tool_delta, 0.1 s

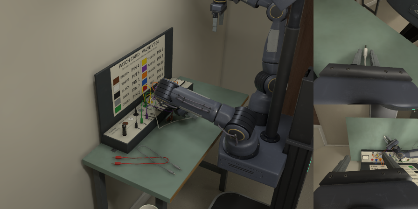R 319 647 1793, 0 100 -1, -42 0 -91, 100. L 205 1090 1614, 75 64 16, 21 0 -98, 24. Base. Camera 1110, 0 53 85, 100 0 0

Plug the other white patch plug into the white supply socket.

R500500500 L496500503500499500500 B500500500
